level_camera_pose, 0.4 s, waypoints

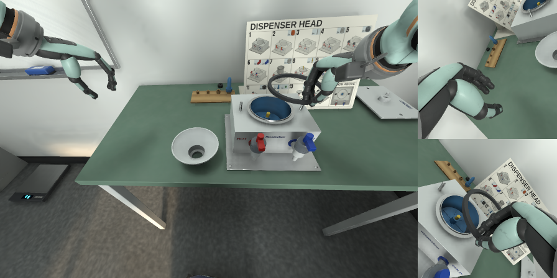R 215 199 285, 0 99 11, -6 -11 99, 3, tips 12 30 105, 20 45 105, 6 46 105. L -254 168 312, 0 100 0, -55 0 -83, 28, tips 12 -19 105, 20 -59 105, 6 -60 106. Base. Camera 389, -4 75 66, 100 5 0
R554550321500599511494489599003t500500500i500500500m500500500 L436542328500600500445500417028t500500500i500500500m500500500 B500500500

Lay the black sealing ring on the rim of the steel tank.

R547563325496599514475485596000t502513496i499494498m499493496
